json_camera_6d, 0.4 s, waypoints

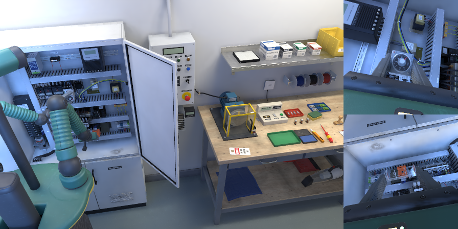R -552 169 1856, -11 20 97, -98 15 -14, 74. L -662 -117 1778, 42 -56 71, 3 79 61, 47. Base. Camera 2259, -3 -80 -60
{"right": {"position": [-0.552, 0.169, 1.856], "rotation": [0.169, 0.969, -0.179, -0.980, 0.146, -0.136], "gripper": 0.074}, "left": {"position": [-0.662, -0.117, 1.778], "rotation": [0.909, 0.235, -0.345, 0.026, 0.794, 0.608], "gripper": 0.047}, "base": [0.000, 0.000, 0.000]}

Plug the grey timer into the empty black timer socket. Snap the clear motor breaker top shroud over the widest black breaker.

{"right": {"position": [-0.553, 0.169, 1.856], "rotation": [0.169, 0.969, -0.179, -0.980, 0.146, -0.135], "gripper": 0.069}, "left": {"position": [-0.661, -0.183, 1.869], "rotation": [0.872, 0.279, -0.402, 0.030, 0.790, 0.612], "gripper": 0.038}, "base": [0.000, 0.000, 0.000]}
